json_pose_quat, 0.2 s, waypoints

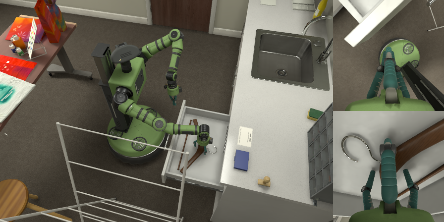R 644 -259 10, 3 -1 -100, -50 -87 -1, 89. L 378 6 85, 18 -33 -93, -20 -94 29, 2. Camera 671 -1089 1638, -18 54 -82, 96 26 -4
{"right": {"position": [0.644, -0.259, 0.010], "rotation": [0.002, -0.966, 0.259, -0.017], "gripper": 0.089}, "left": {"position": [0.378, 0.006, 0.085], "rotation": [0.159, 0.978, -0.084, 0.105], "gripper": 0.002}}

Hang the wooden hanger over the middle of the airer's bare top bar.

{"right": {"gripper": 0.050}, "left": {"gripper": 0.000}}
